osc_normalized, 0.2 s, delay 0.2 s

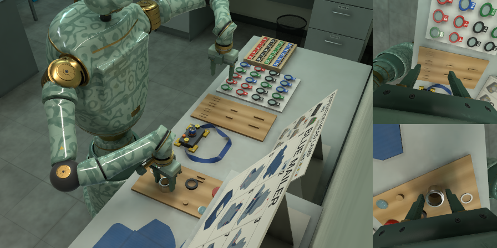R 430 -229 38, 0 0 -100, -99 14 0, 53. L 393 284 152, 0 0 -100, 100 -1 0, 68. Base. Camera 898 -881 1049, -37 63 -68, 87 49 -2

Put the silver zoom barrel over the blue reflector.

[0.003, -0.002, -0.004, 0.000, 0.000, 0.000, 0.17, 0.000, 0.000, 0.000, 0.000, 0.000, 0.000, -0.23, 0.000, 0.000, 0.000]
